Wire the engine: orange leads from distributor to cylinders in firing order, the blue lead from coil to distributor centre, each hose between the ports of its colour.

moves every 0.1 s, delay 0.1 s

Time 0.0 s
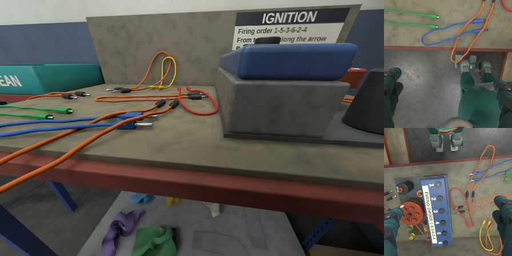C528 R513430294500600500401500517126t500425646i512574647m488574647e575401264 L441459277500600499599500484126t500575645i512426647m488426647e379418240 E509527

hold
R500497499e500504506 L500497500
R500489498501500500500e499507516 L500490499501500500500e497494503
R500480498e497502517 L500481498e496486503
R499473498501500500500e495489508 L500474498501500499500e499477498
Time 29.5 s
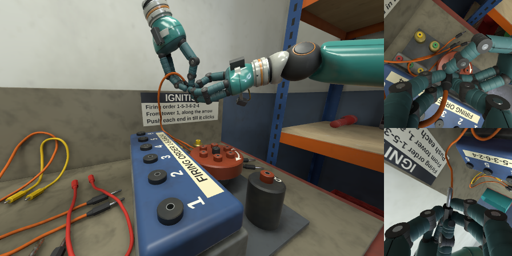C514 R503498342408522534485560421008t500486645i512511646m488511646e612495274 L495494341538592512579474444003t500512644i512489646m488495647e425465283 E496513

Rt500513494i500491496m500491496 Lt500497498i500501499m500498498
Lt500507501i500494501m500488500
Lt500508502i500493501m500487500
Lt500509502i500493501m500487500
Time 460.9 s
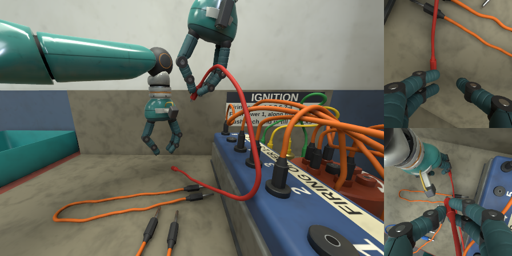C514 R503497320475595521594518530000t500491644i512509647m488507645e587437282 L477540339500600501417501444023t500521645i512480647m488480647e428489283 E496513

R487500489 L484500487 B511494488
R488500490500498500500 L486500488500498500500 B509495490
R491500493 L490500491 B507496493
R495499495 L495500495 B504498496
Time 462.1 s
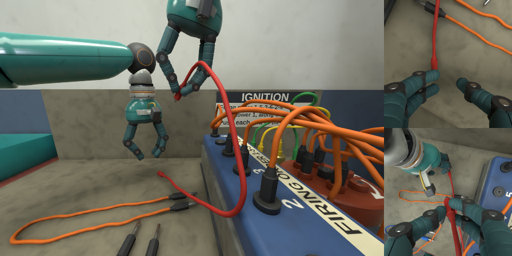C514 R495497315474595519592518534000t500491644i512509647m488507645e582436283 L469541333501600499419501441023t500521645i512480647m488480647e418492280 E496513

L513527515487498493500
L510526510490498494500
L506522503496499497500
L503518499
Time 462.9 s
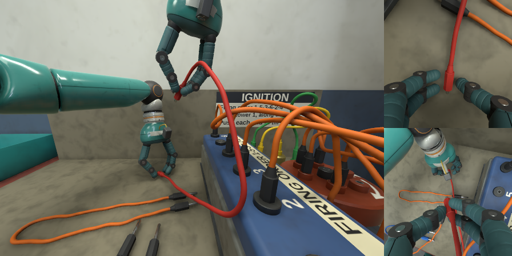C514 R495497315474595519592518534000t500491644i512509647m488507645e582436283 L475557338512598482421498439021t500520645i512481647m488481646e433497282 E496513

hold
Lt500497500i500503500m500503500
L499502499t500495500i500505500m500504500
L498503499t500495500
Lt500495500i500505500m500504500
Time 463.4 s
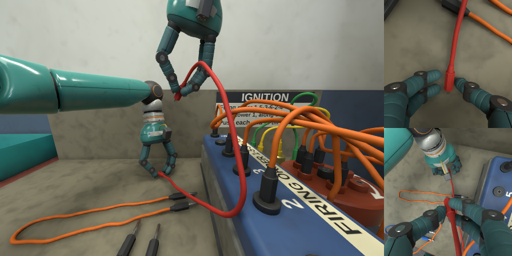C514 R495498315474595519592518534000t500491644i512509647m488507645e582436283 L475557338512598483421499439017t500518645i512483647m488483646e433497282 E496513

Lt500495500i500505500m500504500
Lt500498500i500505500
Lt500501500i500500499m500504501
Li500500499
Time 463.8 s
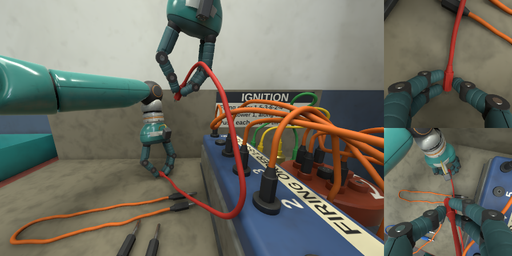C514 R495498315474595519592518534000t500491644i512509647m488507645e582436283 L475557338512598483421499439010t500514646i512487647m488485646e432497282 E496513

Lt500495498i500503499m500501500
Lt500490497i500507499m500502499
Lt500487495i500510497m500505497
Li500510496m500507497
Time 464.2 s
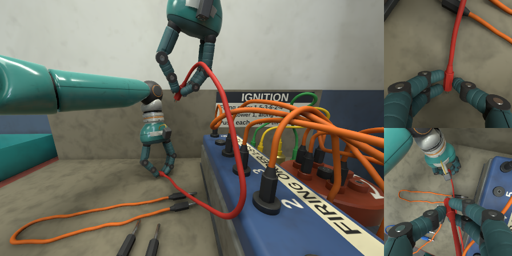C514 R495498315474595519592518534000t500491644i512509647m488507645e582437283 L475557338512598483421499439009t500513645i512487647m488486646e432497282 E496513

Li500511496
R500499501 L498502500
R504495503 L498498500
R508489506 L498493499
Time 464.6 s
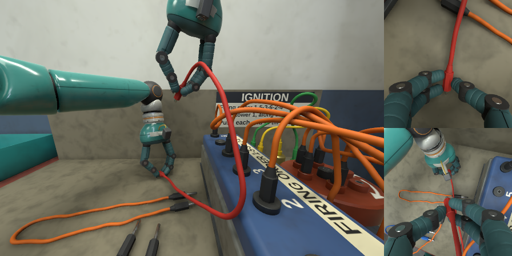C514 R495497315474595519592518534000t500491644i512509647m488507645e582436283 L474558338512598483421499439008t500512645i512488647m488486646e432498282 E496513

R515480512500501500500 L499482497501499499500t500491496i500509496m500506498
R522474516498504500500 L501473494503497497500t500493497i500508497m500504499
R527475519495513500500 L500470492507491491500
R528481519491523500500t500520490i500475485 L500471490510485484500
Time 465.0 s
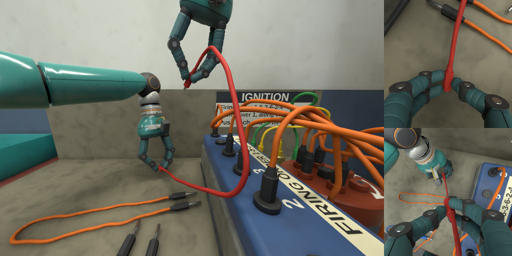C514 R502490319475595519593519531000t500491644i512509647m488507645e586435281 L474551336514598485422501437008t500512645i512488647m488486646e428496281 E496513

R527486518489530499500 L498472489513482478500t500492497i500509497m500506499e442515474
R525491517488534499500 L499473489514480475500t500491496i500510496m500506498
R524494515489536498500 L500473488512480471500t500490496m500507498
R523497514490537497500e492493499 L501475488510481469500
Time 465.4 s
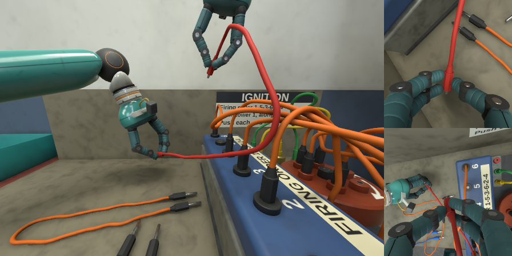C514 R514483327482597513597520488001t500490644i512509646m488507645e587433279 L475538333542590510445534423008t500512645i512488647m488486646e405502271 E496513

R522497514491536497500e491494500 L501476489509482468500
R523498515491536497500e491496501 L501477490508484467500
R526501516492537496500 L501477490507486466500
R528503518493537495500 L501478490506488465500
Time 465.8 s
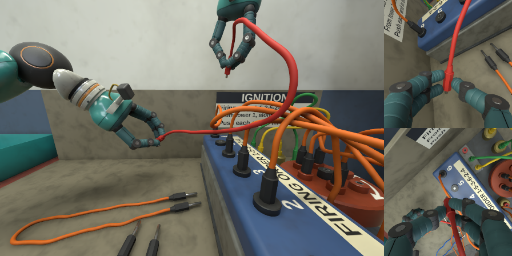C514 R524482333491599507577511437001t500490644i512509646m488507645e584431279 L476527329571560537489561421008t500512645i512488647m488486646e391516252 E496513

R533504521495536495500 L502479492505491467500
R539508525496534496500 L502483493504494471500
R541511526498529498500 L502488495503496478500t500491497m500505498
R537513524499521499500 L501492497502498485500t500493497i500509496
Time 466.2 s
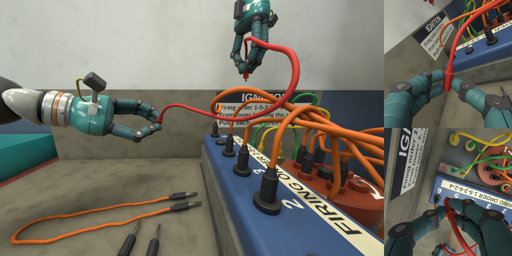C514 R538484342499600501534501406000t500490644i512509646m488507645e582433281 L477517325584520551530562427008t500512645i512488647m488486646e392532236 E496513

R528510519500513499500 L501495499502499492500i500508497m500504499
R519508513500508499500 Lt500493497
R510504507501504500500 L500500500500500499500
R504502503
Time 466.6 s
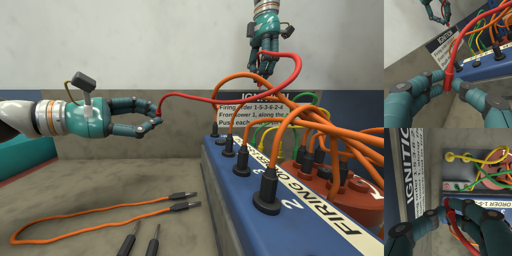C514 R551488350500600500511500401000t500490644i512509646m488507645e582437283 L477515324584506554540559430008t500513645i512488647m488486646e395538231 E496513

R501500501500500500500
hold
hold
R498503500499502502500
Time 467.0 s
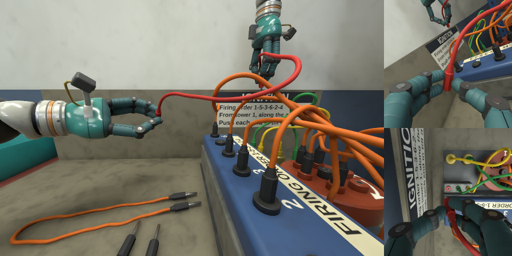C514 R552488351500600500510500400000t500490644i512509646m488507645e583438283 L477515324584506554540559430008t500513645i512488647m488486646e395538231 E496513

R497506500498505506500
R495512501495510512500
R492518502493516518500
R491531502491517519500
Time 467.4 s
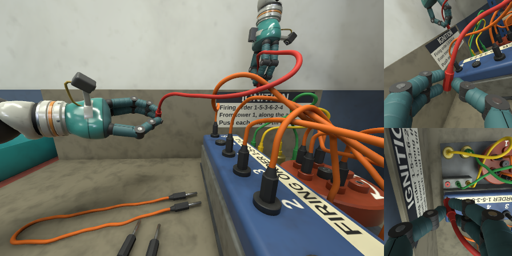C514 R550491351491600497502497400000t500490644i512509646m488507645e584440284 L477515324584506554540559430008t500513645i512488647m488486646e395538231 E496513

R492543501491515517500
R494550501493511513500t500522487i500481490m500484492e512527505
R497549501496506507500
R499546500
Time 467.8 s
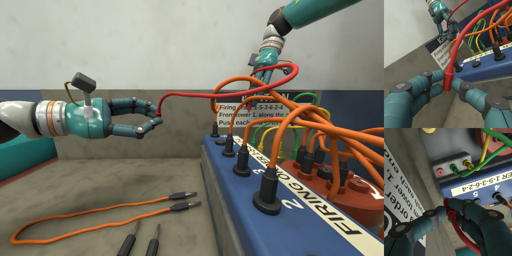C514 R546511351465593490482483403000t500491644i512509646m488507645e590454286 L477515324584506554540559430008t500513645i512488647m488486646e395538231 E496513

R499544499
R500537500
R500526500
R500514500
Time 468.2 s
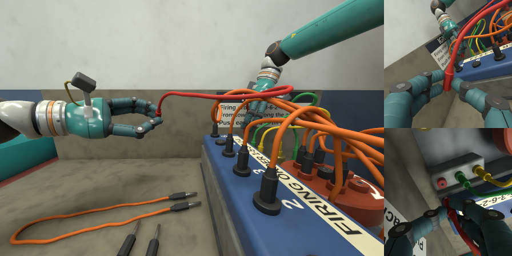C514 R546527351464593489482482403000t500492643i512509646m488507645e591460288 L477515324584506554540559430008t500513645i512488647m488486646e395538231 E496513

Lt500494498m500505498
hold
hold
hold
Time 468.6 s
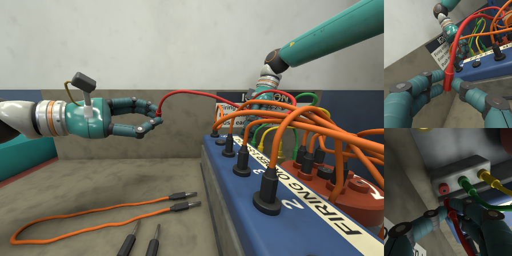C514 R546530351464593490482482403000t500492643i512509646m488507645e591462288 L477515324584506554540559430009t500513646i512488647m488486646e395538231 E496513

hold
R501502501498500497500
R502505502496499495500
R501507501496499495500
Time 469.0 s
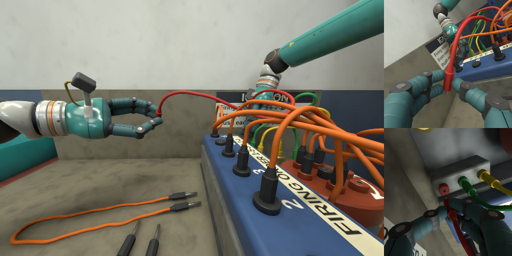C514 R546531351466593489481482403000t500492643i512509646m488507645e590462288 L477515324584506554540559430009t500513646i512488647m488487646e395538231 E496513

R501508500497500496500
R501508500498500498500
R501508500
R500508500
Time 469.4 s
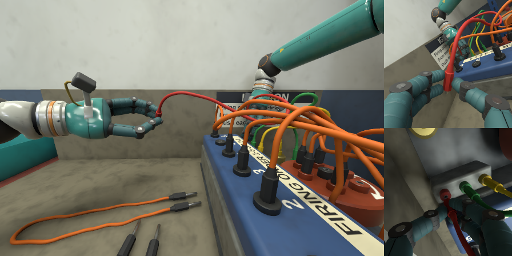C514 R547534351471594484481478404000t500492643i512510646m488507645e585464291 L477515324584506554540559430009t500513646i512488647m488487646e395538231 E496513

R500509500 L500501500
R500509500
hold
hold
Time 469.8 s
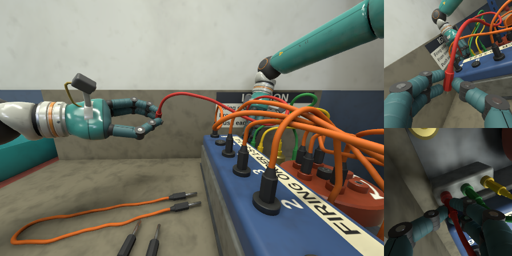C514 R547535352471594484481478404000t500493643i512510646m488506645e585466291 L477515324584506554540559430009t500513646i512488647m488487646e395538231 E496513

Li500509496
R499506500
L500498501
hold
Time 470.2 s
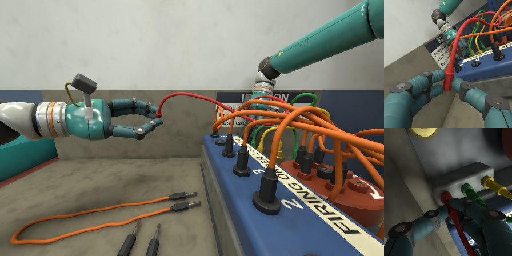C514 R547535352471594484481478404000t500493642i512510646m488506645e585466291 L477515324584506554540558430008t500513646i512489647m488487646e395538231 E496513

hold
hold
R499507500500500499500
R499509500
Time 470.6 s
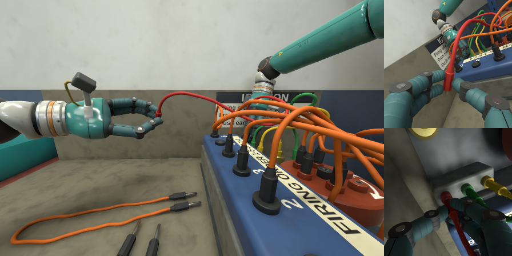C514 R547535352471594484481478404000t500493642i512510646m488506645e585466291 L477515324584506554540559430008t500513646i512489646m488487646e395538232 E496513

R499510499500500498500
L500500502
R499510500
R500510500
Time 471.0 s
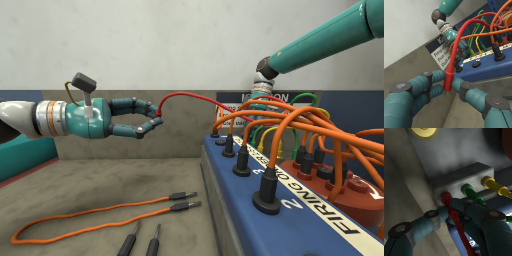C514 R547535352472595484480478404000t500493642i512511646m488506645e584465291 L477515325584506554540559430008t500513646i512489646m488487646e395538232 E496513

L500500501
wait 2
R500511499
R500512499
R500513499499500499500
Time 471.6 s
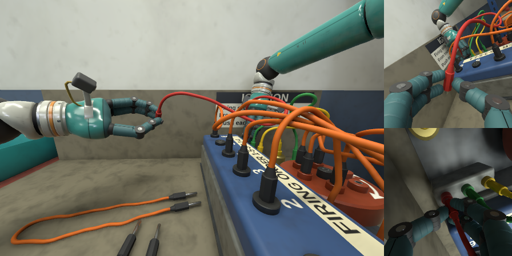C514 R547535352472595484481478404000t500494642i512511646m488506645e584466291 L477515325584506554540559430008t500513646i512489646m488487646e395538232 E496513

R500514500
hold
hold
R500510499
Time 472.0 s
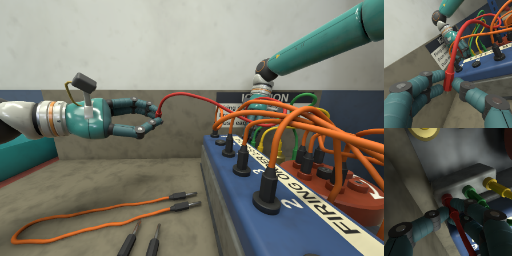C514 R547537352473595484480478405000t500494642i512511646m488506644e583466292 L477515325584506554540559430008t500513646i512489646m488487646e395538232 E496513

hold
R500509499
R500507499
R500504499
R500501499
R500499499
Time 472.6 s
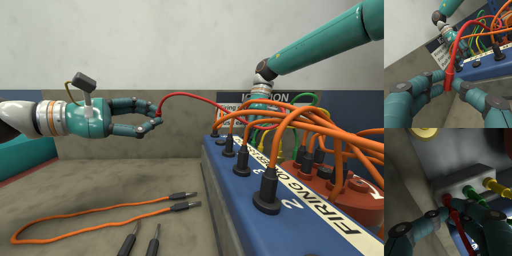C514 R547536352473595483480478405000t500494642i512511646m488506644e583466291 L477515325584506554540559430008t500513646i512489646m488487646e395538232 E496513

R500498499
hold
hold
hold
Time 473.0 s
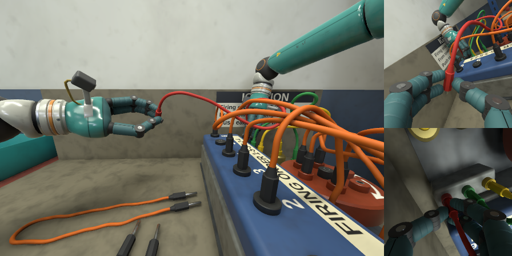C514 R547536351474595483480478404000t500493642i512511646m488505645e584465291 L477514325584506554540559430008t500513646i512489646m488487646e395538232 E496513

hold
hold
L500502499
L500503498
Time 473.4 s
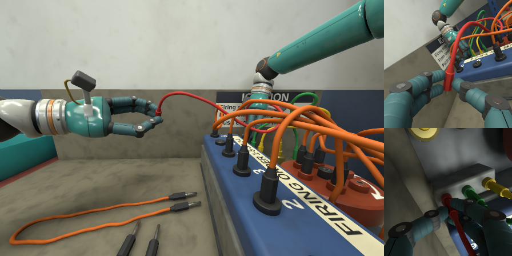C514 R547536351473595484480478404000t500493642i512511646m488505645e584465291 L477514325584506554540559430008t500513646i512489646m488487646e395538231 E496513

L500503498
hold
hold
hold
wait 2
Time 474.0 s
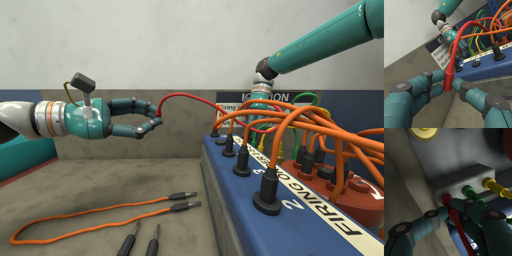C514 R547536351473595484480478404000t500493643i512511646m488505645e584465291 L477515324584506554540559430008t500513646i512489646m488487646e395538231 E496513

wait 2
Rt500516492i500481492m500489494
Rt500505497i500492496m500498498
Rt500492502i500503499m500509501
R500500500t500488503i500508500m500513502
Rt500487503i500508500m500514502
Rt500491502i500508501m500513502
Rt500497501
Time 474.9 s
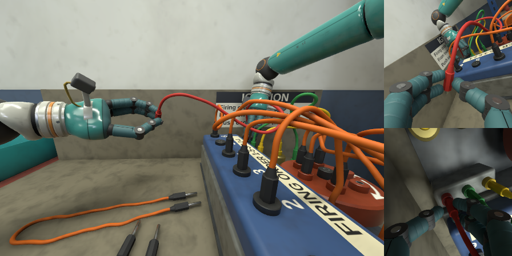C514 R547536352473595484480478404015t500483645i512516646m488515646e584466291 L477515324584506554540559430008t500513646i512489646m488487646e395538231 E496513

Ri500501500m500501500
Rt500501500m500498500
hold
R500497499
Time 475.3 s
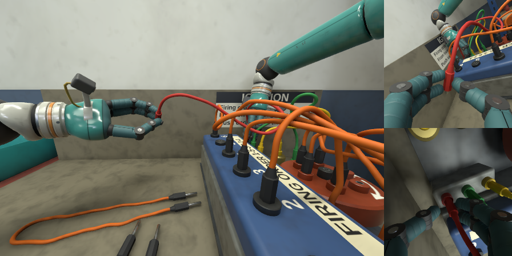C514 R547536352473595483480478405022t500480646i512519646m488520647e584466291 L477515324584506554540559430008t500513646i512489646m488487646e395538231 E496513

R501490499
R503482499i500500501
R505476499
R507469498501499500500i500499500
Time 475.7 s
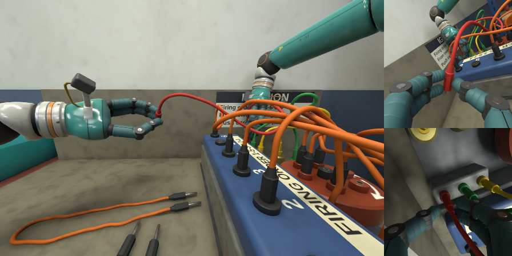C514 R548531351473595483480478404022t500480646i512519647m488519647e585463291 L477515324584506554540559430008t500513646i512489646m488487646e395538231 E496513

R510462496502497498500
R509455495505493495500
R505449494509487490500
R501449494511484488500
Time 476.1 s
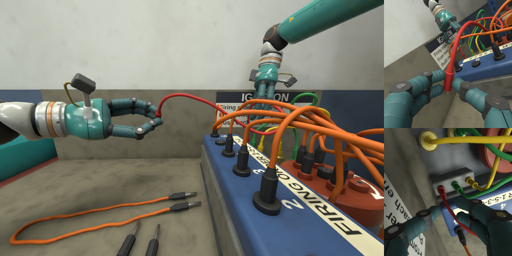C514 R551513350479597487487484402021t500480646i512518647m488519647e588454287 L477515324584506554540559430008t500513646i512489646m488487646e395538231 E496513

R499454494510484488500
R499465496508487489500
R499476497505491492500
R500487498503495496500
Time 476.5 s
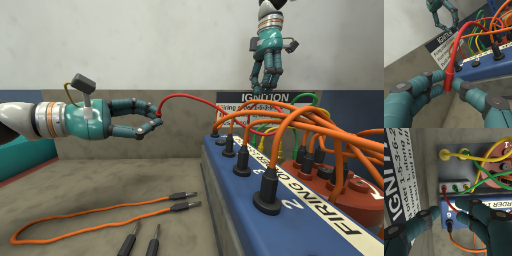C514 R552495348499600499508499400021t500480646i512518647m488519647e587439282 L477515324584506554540559430008t500513646i512489646m488487646e395538231 E496513

R500495499
hold
hold
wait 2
L500499500
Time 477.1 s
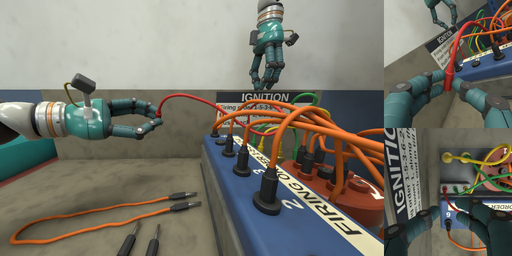C514 R552493347500600500509500400021t500480646i512518647m488519647e588438282 L477515324584506554540559430008t500513646i512489646m488487646e395538231 E496513

L500498501
hold
hold
hold
R493499498500495499500t500497500i500504500m500502500
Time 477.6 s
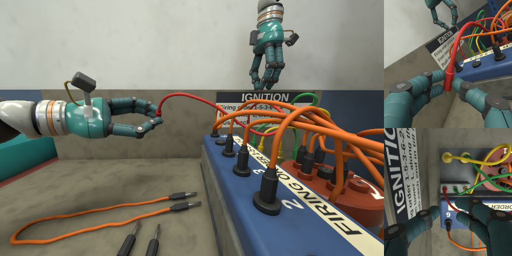C514 R552493347500600500509500400021t500480646i512518647m488519647e587438282 L477515324584506554540559430008t500514646i512489646m488487646e395538231 E496513

R483497496500489499500e491496501
R470494493500482500500i500503500e486494502
R460493490500475500500e482495503
R451493487500468500500e477496505
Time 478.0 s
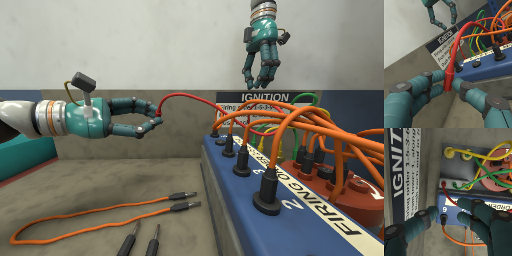C514 R543492345500600500529500404026t500478646i512521647m488521647e582437283 L477515324584506554540559430008t500514646i512489646m488487646e395538231 E496513

R445492486501464502500e475497505
R444497485503463503500e478499505
R445498485505462505500e482500504
R448504485506462506500e487503504
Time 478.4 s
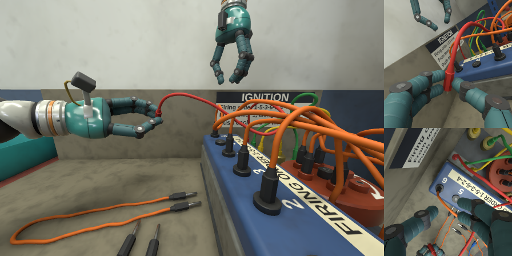C514 R522489340498600502569503427027t500477646i512521647m488521647e574436284 L477515324584506554540559430008t500514646i512489646m488487646e395538231 E496513

R451506486508463507500
R454508487510464507500
R455508487511465508500
R461508488511469507500
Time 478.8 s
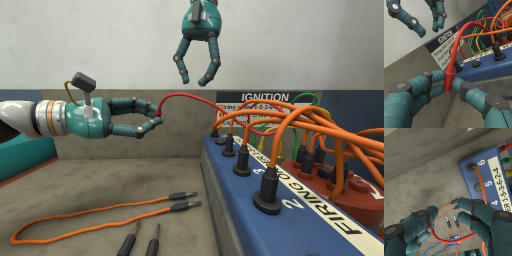C514 R500492334486599509596516476027t500477646i512521647m488521647e569437286 L477515324584506554540559430008t500514646i512489646m488487646e395538231 E496513

R468507490510475505500
R477505493508482503500
R485504496505489502500
R493502498502495501500
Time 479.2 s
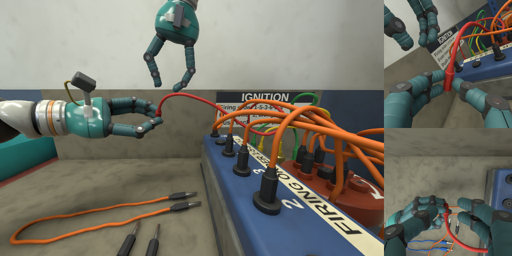C514 R486494330474595516596523516027t500477646i512521647m488521647e568440288 L477515324584506554540559430008t500514646i512489646m488487646e395538231 E496513

hold
hold
hold
hold
R500506496501499499500
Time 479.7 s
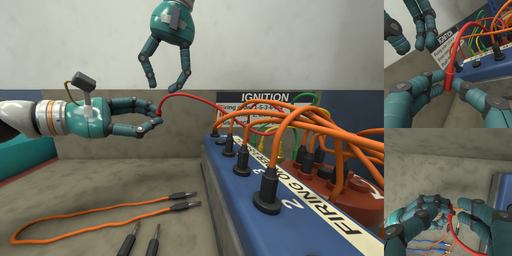C514 R484495330473595516595523521027t500477646i512521647m488521647e567441288 L477515324584506554540559430008t500514646i512489646m488487646e395538231 E496513

R499512491502498498500
R498519487503498497500
R498523485504498497500e498499500
R497524487503497497500e497500500
